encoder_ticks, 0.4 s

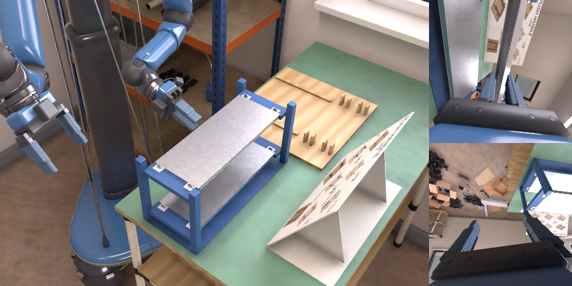R joints 16 26 113 28 -110 -41, 606 -261 365, 51 31 -80, -64 76 -11, 94. L joints -47 -12 108 -70 -74 -12, 468 95 205, 87 39 -29, 27 12 96, 24. Torso joints 832. Camera 1384 -329 1070, -64 34 -68, 46 89 1
2225,2348,3335,2366,792,1577,94,1512,1916,3275,1248,1208,1913,24,832

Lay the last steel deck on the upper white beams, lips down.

2225,2348,3335,2366,792,1577,94,1473,1910,3343,1252,1150,1867,64,832
